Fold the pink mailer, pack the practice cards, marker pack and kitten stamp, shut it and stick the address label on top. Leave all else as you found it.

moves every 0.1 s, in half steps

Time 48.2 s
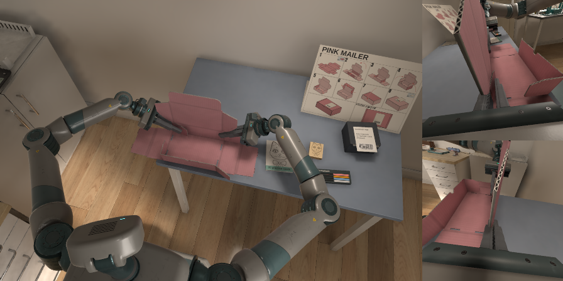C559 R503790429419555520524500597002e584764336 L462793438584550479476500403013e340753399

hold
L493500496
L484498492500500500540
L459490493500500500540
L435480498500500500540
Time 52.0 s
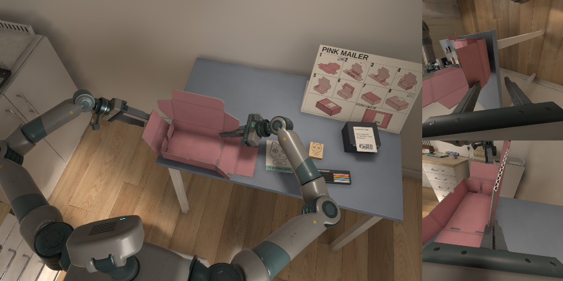C559 R504790429418553521525500597002e585765335 L431779440576565507435574516081e314746383

L632504473514480483493
L619518470515480481500
L600520474513484487495
L570522483513488499500
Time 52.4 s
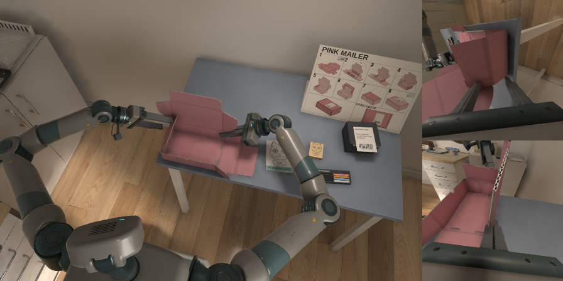C559 R504790429419555520524500597002e585765335 L450781437579558520439578515071e320749387

L544528490512490510494
L523530498514490519500
L509532501517488525490
L505528503524486532500
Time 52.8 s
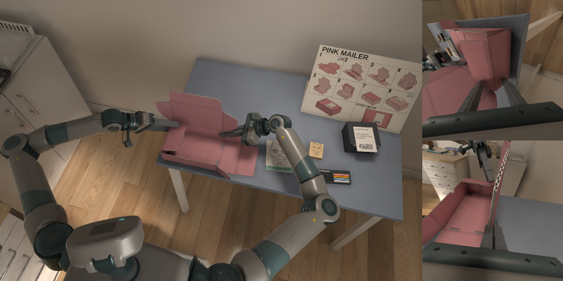C559 R504790429419555520525500597002e585764336 L455785436573562529432572517056e325749391

L505526503529484536489
L504522505529486536500
R495514497 L505518503528488530500
L503516502525490528500e553490529
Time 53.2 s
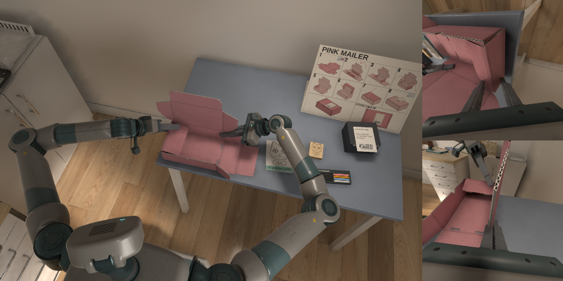C559 R504790429419555521525500597002e585764335 L455787437558568545419555521046e332748396

L501516503525490528490
L498520506529490533500
L501522506536490537490
L497530508540490542490
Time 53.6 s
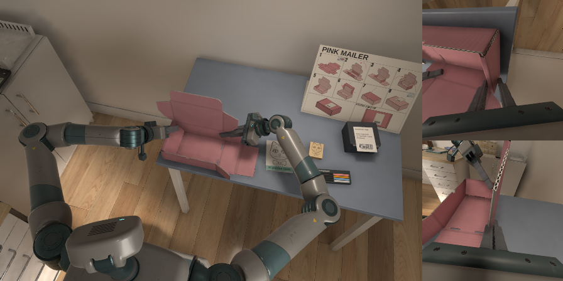C559 R504790429419555521525500597002e585764335 L454789437542568560409536523029e341746400

L500532507541492540500
L498532503536496537500
L496526502525498528500
hold
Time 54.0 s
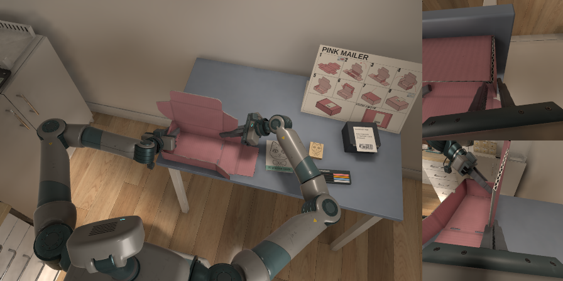C559 R504790429419555521525500597002e585764335 L455793438527561575404512525027e354748405

L496506500
hold
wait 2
R498498499500500500500 L498498499500500500500
hold
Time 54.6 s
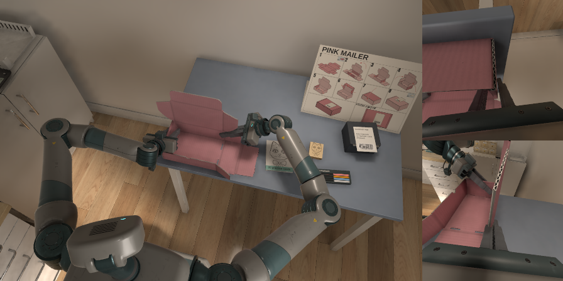C559 R504790429419555521525500597002e585764335 L455794438525560576404508525027e355748405

hold
hold
hold
R497506498501498498500 L496500500502500504500
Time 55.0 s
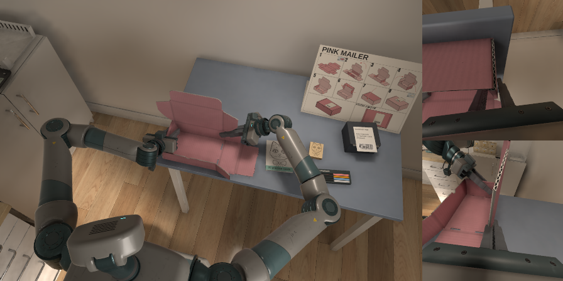C559 R504790430419555521525500597002e585764335 L454794438525560576404508525027e355748405

R495512497 L493502500505498508500
R495514497 L493506496510498514500
R495514497501498498500 L494508494514498519500
L496510495511498516500
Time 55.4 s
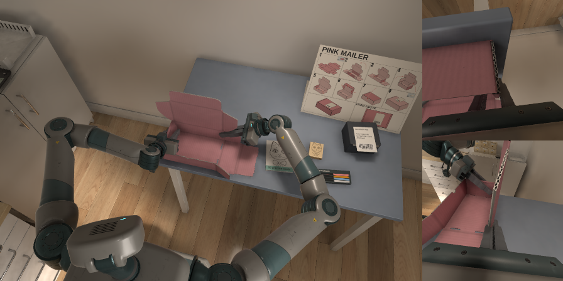C559 R504790430419555521525500597002e585764335 L454794437521557579403502525027e358748406

L495508497507498512473
L488508500
L483510504
R497514498 L482510505
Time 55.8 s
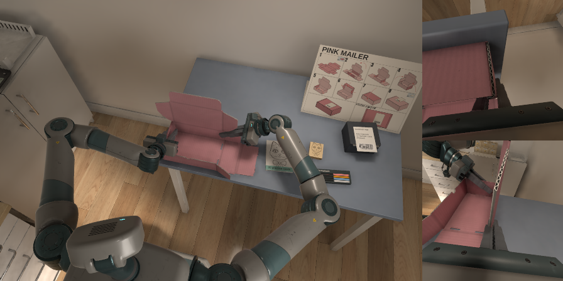C559 R504790429419555521524499597002e584764336 L453793437520555581403499525013e359748406

hold
L494506501
L496502502
L496500502
hold
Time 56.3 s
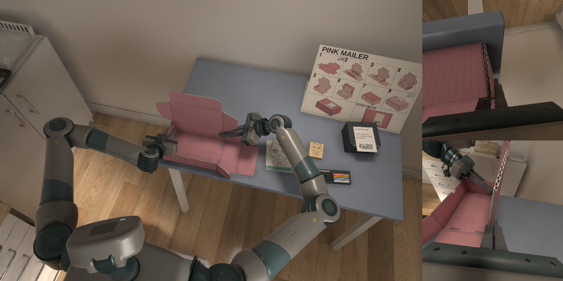C559 R504790430419555521524499597002e584764336 L452793437520555581403498525009e358748406

hold
hold
L496508502502498504507
L496516502505498503500
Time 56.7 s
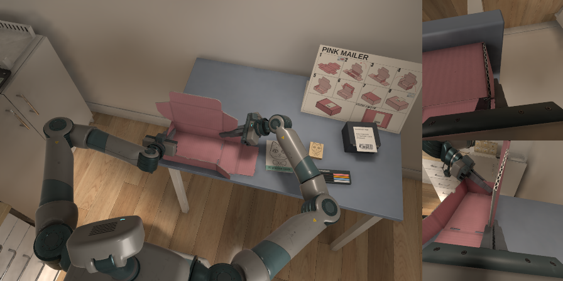C559 R504790429419555521524499597002e584764336 L452793438520555581403498525009e358748406

L497524505507498504500
L497532505508498503500
L498538506508498503507e517506504
L497540508507498504500e525490506
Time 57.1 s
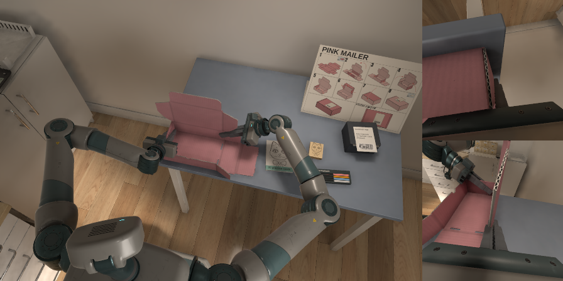C559 R504790429419555521525499597002e584764336 L452795438520553582403498525010e358749406

Le520492506
L497530508511498502500
hold
hold
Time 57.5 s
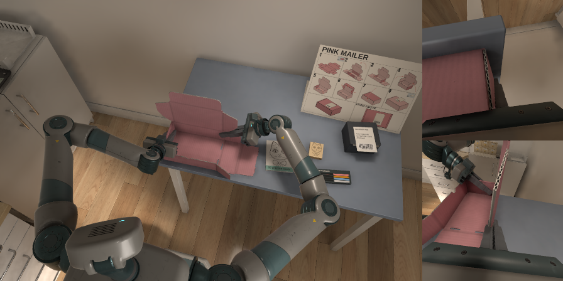C559 R504790429419555521525499597002e584764336 L452796438520555581403498526010e359745407

hold
hold
R497506498498498499520 L496520509513498501490
R497500498 L498512511
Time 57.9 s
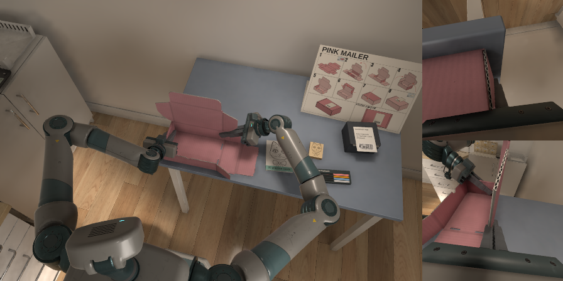C559 R504791429420556520524499597017e584764336 L452796437520555581403498525009e359744407

L498506511
R506490499 L497500508
R539490492501500503500 L497498508
R578490481 L497498508
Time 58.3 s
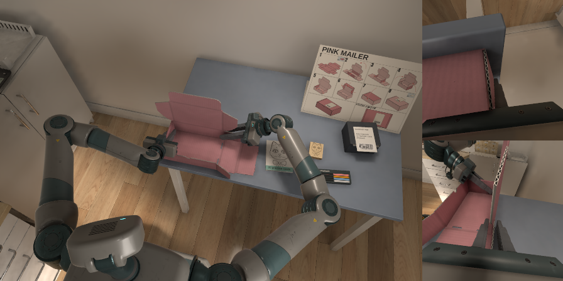C559 R506790429419555520524500597022e585764335 L452796438520554582403498525009e359744407

R610488473501500506500
R624488470502500508500
R627488470502500508500
R621490475502500508478
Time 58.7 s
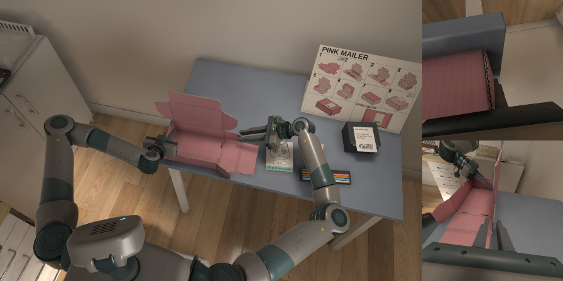C559 R526788425417552521524500597020e590764327 L452795438520553582403498525009e359745407

R591494495
R557500518
R521508537
R496514547
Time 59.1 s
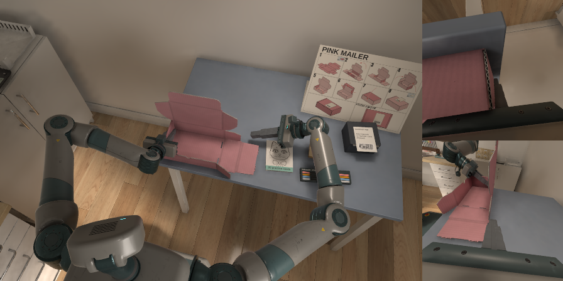C559 R536788426416550521524500597000e590763328 L452795438520553583403498525009e359745407

R468518539
R446518529
R428516516
R420514506
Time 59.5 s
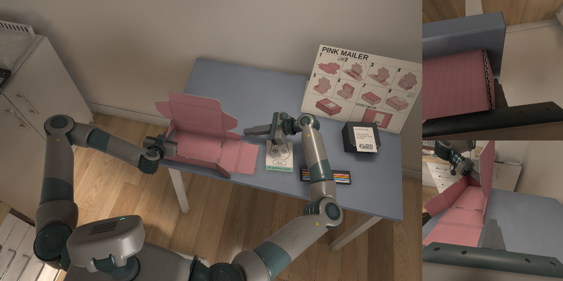C559 R528791432416550521524500597000e586765333 L452795438520553583403498525009e359745407

R440510502
hold
hold
R494500498
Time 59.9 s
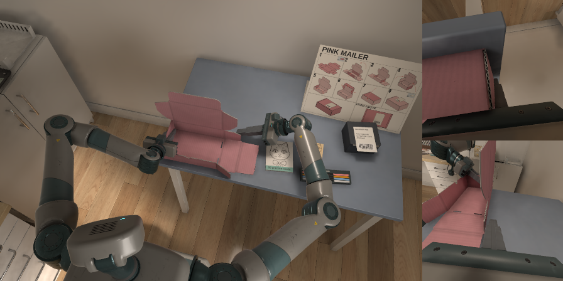C559 R522792432416550521524500597000e585766333 L452795439520553583403498525009e359744407

hold
hold
R492498490
R487498480502500501540e510498488
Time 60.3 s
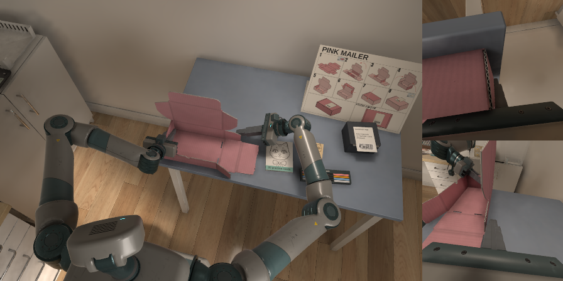C559 R521792431416550521524500597000e585767333 L452795439520553582403498525009e359744407

R483498468500500500540e517498478
R481498459500500500540
R468498465500498500540
R455500478500498500533
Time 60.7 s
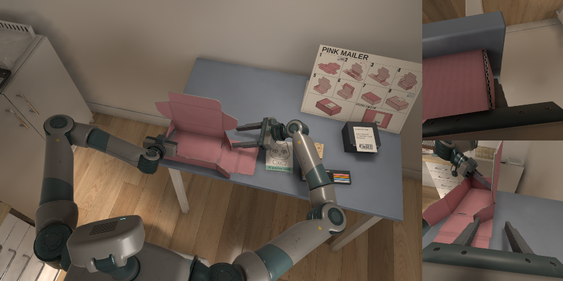C559 R518792426416550521524499597075e588767329 L452795438521553582403498525009e359744407

R435500494
R419500508
R409498515
R409498520500500500479
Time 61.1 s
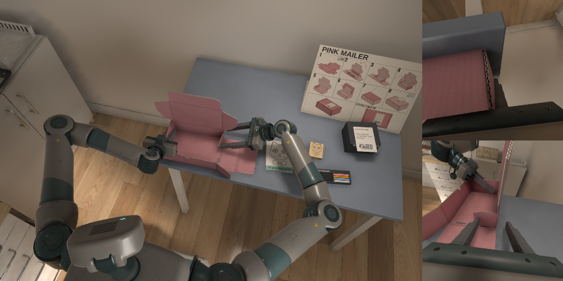C559 R505792427416550520523500597073e586768331 L452795439520553582403498524009e359745407

R427498517
R453498515500502500472
R477498514
R491498513
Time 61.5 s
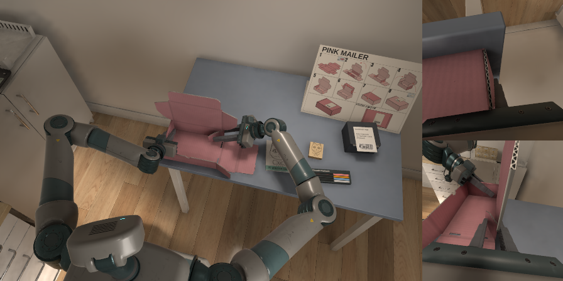C559 R498793430416551521524500597030e583768336 L452795439520553582403498524009e359744407

hold
hold
hold
R500498500502500501483
